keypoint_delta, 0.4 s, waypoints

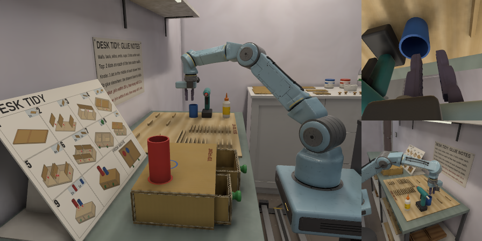R 48 237 1309, 0 100 0, -98 0 19, 18. Base. Camera 1205, -1 26 96, 100 3 0

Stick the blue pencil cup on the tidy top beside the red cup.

R492545501500501500500501500 B500500500
